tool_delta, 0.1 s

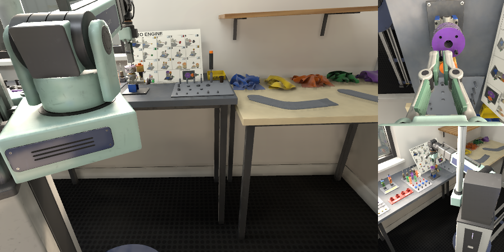R -277 148 1041, 0 100 0, 3 0 100, 5. Base. Camera 1161, -2 44 90, 100 5 0

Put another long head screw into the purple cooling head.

R500500508500500500495
